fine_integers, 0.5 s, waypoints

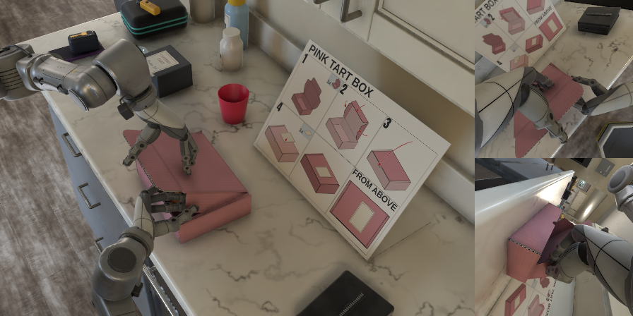R 617 -100 97, 98 -8 -19, 9 100 1, 0, tips 16 32 134, 24 48 133, 7 49 135, -11 72 131. L 599 -30 166, -34 3 -94, -85 41 32, 104, tips 9 10 133, 25 -113 135, 6 -113 135, -12 -113 131. Base. Camera 237 -742 976, 44 55 -71, 78 -62 0
61651,-9972,9733,808,17568,-572,0,1557,3220,13374,2391,4751,13330,655,4883,13458,-1102,7221,13086,59897,-2990,16604,15448,-23940,-3045,10370,870,1041,13292,2507,-11257,13481,643,-11301,13541,-1161,-11299,13109,0,0,0

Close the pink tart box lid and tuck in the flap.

61300,-10156,9836,809,17575,-579,296,1525,2929,13391,2440,4989,13298,656,5183,13461,-1102,7439,13087,59899,-3008,16601,15449,-23942,-3045,10370,872,1008,13297,2503,-11255,13485,640,-11244,13538,-1166,-11356,13110,2,-4,0
